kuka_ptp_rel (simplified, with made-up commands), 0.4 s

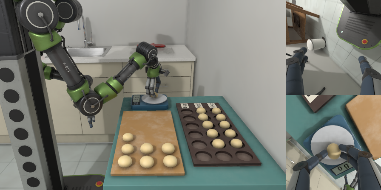R joints -29 15 111 17 -90 158, 500 44 918, 0 -1 -100, -56 -83 1, 28, tips 0 -23 145, 12 22 146, -12 23 146. L joints -5 -52 126 0 -74 -71, 147 130 712, 16 -63 -76, -19 74 -65, 126, tips 0 75 145, 12 -74 147, -12 -74 147. Torso joints 577. Base. Camera 383 -1051 1351, 5 93 -38, 100 -6 -2

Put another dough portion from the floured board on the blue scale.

R: PTP_REL {A1 -0.18, A2 -0.15, A3 -0.54, A4 -0.11, A5 0.68, A6 -0.06}
R: GRIP(11.9)
L: PTP_REL {A1 0.36, A2 0.05, A3 -0.01, A4 0.02, A5 -0.06, A6 -0.37}
